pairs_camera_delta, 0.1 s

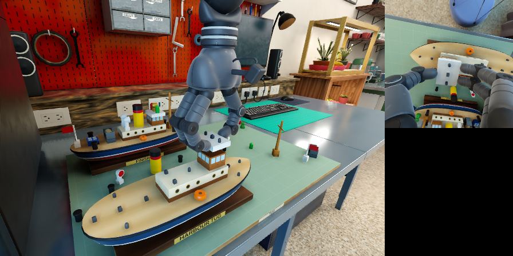R 38 29 380, -3 93 37, -76 22 -61, 43, tips 0 -35 159, 15 31 160, -15 29 160. Camera 1174, 3 -93 -36

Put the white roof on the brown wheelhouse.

position x=+1 y=+2 z=+0 rotation rx=-0.1 ry=+0.9 rz=+0.4 grip=-14 thumb thumb_x=+0 thumb_y=+3 thumb_z=+0 index index_x=+0 index_y=-2 index_z=-1 middle middle_x=+0 middle_y=-2 middle_z=-1
